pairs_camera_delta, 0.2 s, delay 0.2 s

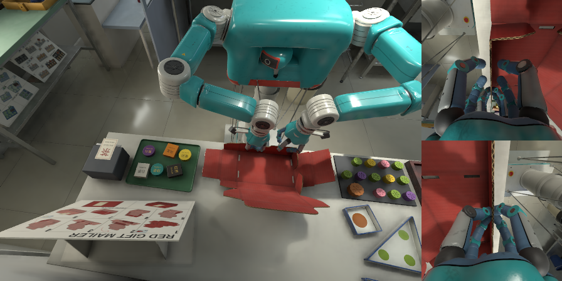R 165 19 775, 4 43 90, 78 -57 24, 0, tips 0 -6 120, 8 0 121, 0 8 121, -8 0 120. L 272 16 742, -17 46 87, 61 74 -28, 30, tips 0 22 123, 22 0 123, 0 -22 123, -22 0 123. Base. Camera 732, -4 -52 -85

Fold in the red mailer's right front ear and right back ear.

R: position x=+1 y=+2 z=+4 rotation rx=+0.3 ry=-0.1 rz=-0.2 grip=-1 thumb thumb_x=+0 thumb_y=+24 thumb_z=-20 index index_x=-34 index_y=+0 index_z=-33 middle middle_x=+0 middle_y=-34 middle_z=-34 ring ring_x=+33 ring_y=+2 ring_z=-32 | L: position x=+1 y=+15 z=+22 rotation rx=+0.1 ry=+0.0 rz=+0.0 grip=-12 thumb thumb_x=+0 thumb_y=-5 thumb_z=+0 index index_x=-6 index_y=+0 index_z=+0 middle middle_x=+0 middle_y=+7 middle_z=+0 ring ring_x=+7 ring_y=+0 ring_z=+0
